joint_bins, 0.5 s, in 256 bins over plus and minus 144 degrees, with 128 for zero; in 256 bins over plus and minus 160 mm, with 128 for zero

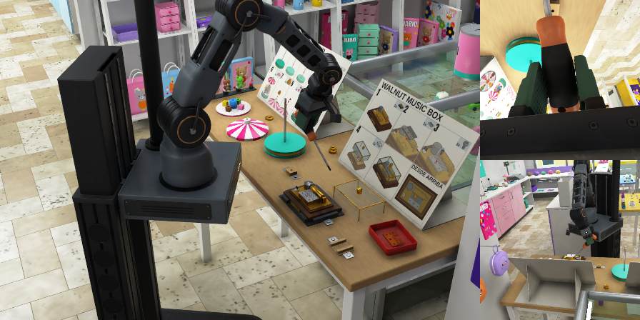R joints -33 25 110 19 56 62, 366 261 206, -29 14 -95, -65 -76 8, 33. Torso joints 586. Base. Camera 400 -1330 1027, -13 85 -51, 99 13 -3

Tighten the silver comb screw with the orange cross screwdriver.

136 128 126 124 147 98 0 128 128 128 128
